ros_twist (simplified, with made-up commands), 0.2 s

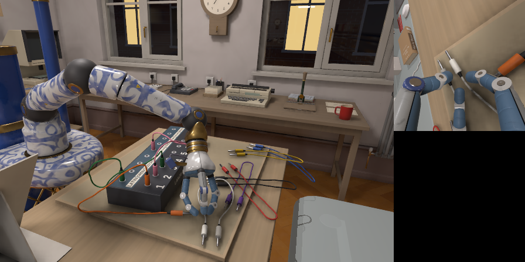R 732 -21 50, 41 -53 -74, -45 59 -67, 24, tips 0 -20 146, 17 10 146, -17 10 146. Base. Camera 983 -508 478, -45 81 -36, 87 49 1

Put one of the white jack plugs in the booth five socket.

twist: {linear: {x: 0.037, y: -0.053, z: -0.013}, angular: {x: 0.00, y: 0.00, z: -0.04}}
gripper: {position: 0.025}
thumb: {thumb_x: 0.000, thumb_y: 0.000, thumb_z: 0.000}
index: {index_x: 0.000, index_y: 0.000, index_z: 0.000}
middle: {middle_x: 0.000, middle_y: 0.000, middle_z: 0.000}
cmd_vel: {linear: {x: 0.000, y: 0.000}, angular: {z: 0.00}}
